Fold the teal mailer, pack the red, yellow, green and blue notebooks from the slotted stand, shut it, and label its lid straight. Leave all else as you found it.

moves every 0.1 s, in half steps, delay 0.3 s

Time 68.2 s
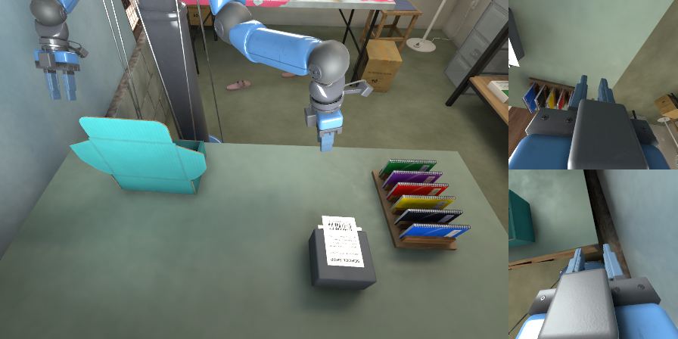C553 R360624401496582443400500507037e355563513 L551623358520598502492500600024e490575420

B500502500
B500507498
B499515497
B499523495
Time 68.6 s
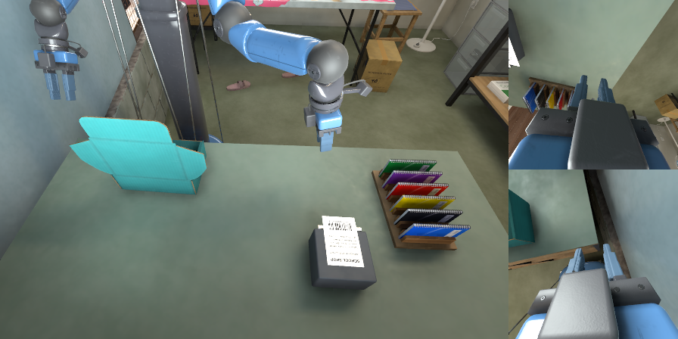C553 R360624401496582443400500507037e355563513 L550623358521598502492500600024e490575420

B499530494
B498535493
B498540492
B498544491
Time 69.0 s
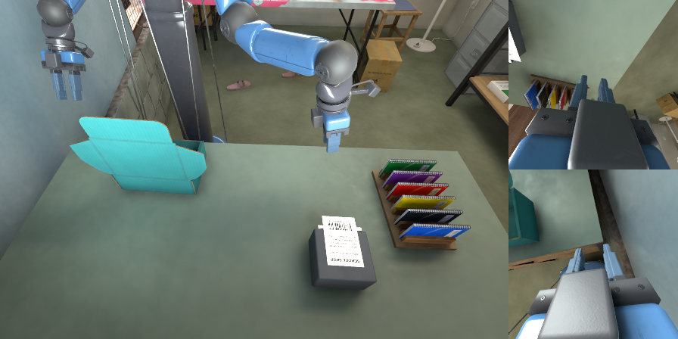C553 R366624402495582443400500509037e361563514 L556623356521598501493500600024e495575419

B498547490
B498549490
B498550490
B498550490
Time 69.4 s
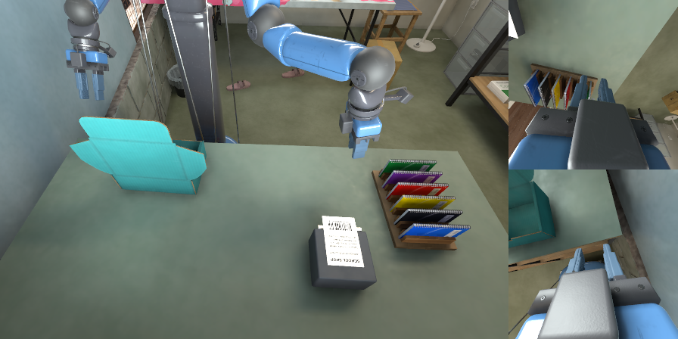C553 R383624402494582443401500511037e380563514 L572623352521598501496500600024e512575416

B498549490
B498546491
B498543491
B498539492
